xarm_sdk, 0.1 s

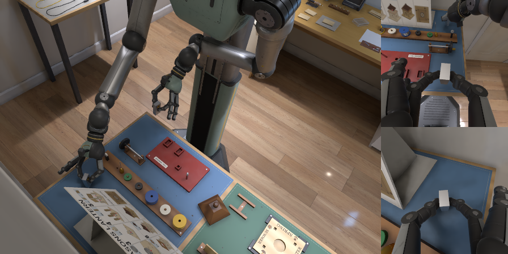R 664 -36 844, 66 34 -67, 46 -89 0, 9, tips 0 -15 144, 23 96 135, 0 12 146, -23 96 135. L 289 -25 962, 73 -1 -68, 0 -100 1, 9, tips 0 15 144, 23 -80 145, 0 -12 146, -23 -80 145. Base. Camera 845 508 1847, -51 -33 -79, -64 76 9
right.set_servo_cartesian([664.0, -36.2, 843.7, 179.8, -47.9, 27.3])
right.set_gripper_position(61)
right.move_thumb(0.0, -14.8, 143.7)
right.move_index(23.0, 96.1, 134.6)
right.move_middle(0.0, 12.1, 146.0)
right.move_ring(-23.0, 96.1, 134.6)
left.set_servo_cartesian([288.6, -25.3, 962.2, 179.6, -46.9, 0.1])
left.set_gripper_position(61)
left.move_thumb(0.0, 14.9, 143.8)
left.move_index(23.0, -79.7, 144.6)
left.move_middle(0.0, -11.9, 146.1)
left.move_ring(-23.0, -79.7, 144.6)
base.move(0.0, 0.0, 0.0)

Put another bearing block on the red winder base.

right.set_servo_cartesian([663.9, -36.7, 852.7, 179.9, -48.0, 27.3])
right.set_gripper_position(0)
right.move_thumb(0.0, 9.6, 131.1)
right.move_index(23.0, 89.1, 139.6)
right.move_middle(0.0, -24.5, 122.6)
right.move_ring(-23.0, 89.1, 139.6)
left.set_servo_cartesian([288.4, -25.2, 962.4, 179.6, -46.9, 0.1])
left.set_gripper_position(0)
left.move_thumb(0.0, -9.4, 131.1)
left.move_index(23.0, -79.3, 144.8)
left.move_middle(0.0, 24.4, 122.5)
left.move_ring(-23.0, -79.3, 144.8)
